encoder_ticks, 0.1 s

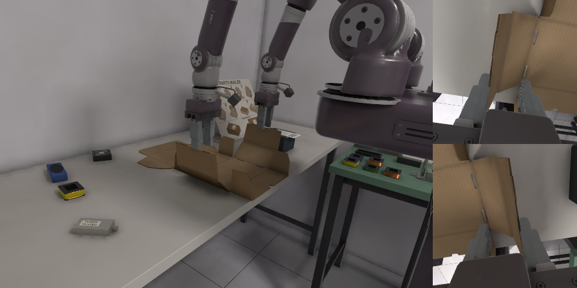R joints 1 33 29 98 2 20 -3, 431 -196 146, 0 1 -100, 0 -100 -1, 40. L joints -5 37 22 103 2 18 3, 430 157 146, 0 -1 -100, 0 -100 1, 40. Torso joints 812. Base. Camera -43 719 379, 57 -76 -30, -78 -62 7
2064,2422,2380,3163,2067,2271,2012,40,1996,2467,2297,3216,2070,2257,2081,40,812,0,0,2048

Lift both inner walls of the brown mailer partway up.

2097,2377,2363,3185,2056,2311,1991,40,2030,2419,2282,3241,2059,2295,2059,40,812,0,0,2048
